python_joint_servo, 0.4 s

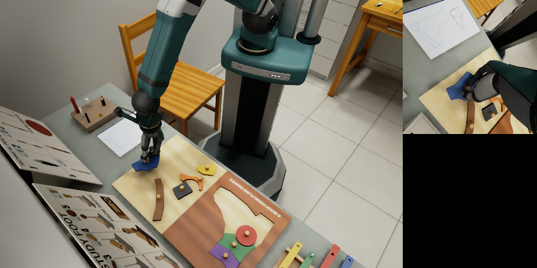R joints 22 45 102 33 166, 545 -204 75, 60 -8 -80, -79 11 -60, 0, tips 16 39 123, 18 61 108, 6 43 74. Torso joints 629. Base. Camera 975 164 814, -61 -25 -75, -38 93 0
arm.servo_j([0.386, 0.779, 1.787, 0.577, 2.890])
arm.gripper.move(0.000)
arm.move_thumb(0.016, 0.039, 0.123)
arm.move_index(0.018, 0.061, 0.108)
arm.move_middle(0.006, 0.043, 0.074)
torso.move(0.629)
base.move(0.000, 0.000, 0.000)

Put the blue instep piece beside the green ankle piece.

arm.servo_j([0.306, 0.764, 1.821, 0.558, 2.857])
arm.move_thumb(0.017, 0.043, 0.122)
arm.move_index(0.019, 0.059, 0.108)
arm.move_middle(0.006, 0.044, 0.075)
